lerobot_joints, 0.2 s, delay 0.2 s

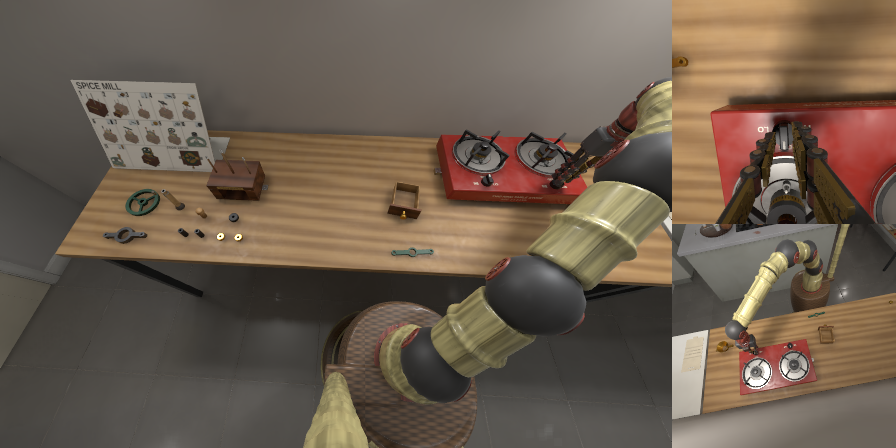R joints 43 37 15 54 -1 71 -43, 580 -528 120, 1 -4 -100, 0 100 -4, 22. Torso joints 112. Base. Camera 44 187 736, 47 3 -88, 5 -100 0
{"j1.pos": 43.4, "j2.pos": 37.0, "j3.pos": 14.9, "j4.pos": 54.4, "j5.pos": -1.3, "j6.pos": 71.3, "j7.pos": -43.2, "grip.pos": 17, "t1.pos": 112.3, "forward.pos": 0.0, "left.pos": 0.0, "turn_left.pos": 0.0}

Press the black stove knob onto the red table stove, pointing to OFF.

{"j1.pos": 43.7, "j2.pos": 20.3, "j3.pos": 19.6, "j4.pos": 67.7, "j5.pos": -0.8, "j6.pos": 58.4, "j7.pos": -43.4, "grip.pos": 47, "t1.pos": 112.4, "forward.pos": 0.1, "left.pos": 0.1, "turn_left.pos": 0.0}
